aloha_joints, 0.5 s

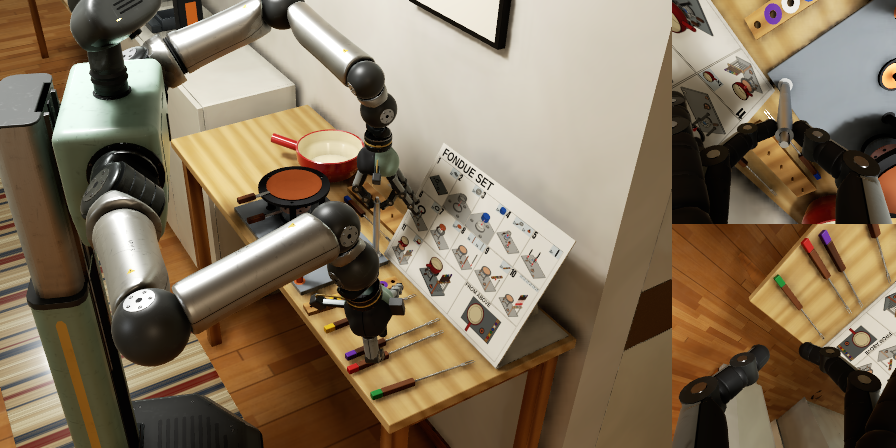R joints 132 83 -120 113 -79 13 52, 482 -424 204, 25 23 -94, 30 91 30, 26, tips 0 -23 145, 23 102 129, 0 21 147, -23 103 129. L joints 113 14 -116 87 -69 22 145, 575 49 160, 1 -1 -100, -95 31 -1, 10, tips 0 15 144, 23 -89 140, 0 -13 146, -23 -84 143. Torso joints 723. Base. Camera 265 -1345 1135, 12 80 -59, 99 -16 -1
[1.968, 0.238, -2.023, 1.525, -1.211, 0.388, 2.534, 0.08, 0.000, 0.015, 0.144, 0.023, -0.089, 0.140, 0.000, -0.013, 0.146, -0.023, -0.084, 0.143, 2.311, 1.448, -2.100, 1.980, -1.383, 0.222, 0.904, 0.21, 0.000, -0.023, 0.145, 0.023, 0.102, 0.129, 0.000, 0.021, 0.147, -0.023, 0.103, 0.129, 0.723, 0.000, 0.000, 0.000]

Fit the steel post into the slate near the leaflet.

[2.050, 0.196, -2.152, 1.548, -1.078, 0.470, 1.715, 0.00, 0.000, 0.002, 0.139, 0.023, -0.089, 0.140, 0.000, 0.005, 0.138, -0.023, -0.089, 0.140, 2.311, 1.449, -2.100, 1.980, -1.383, 0.222, 0.903, 0.21, 0.000, -0.023, 0.145, 0.023, 0.102, 0.130, 0.000, 0.022, 0.147, -0.023, 0.103, 0.129, 0.723, 0.000, 0.000, 0.000]
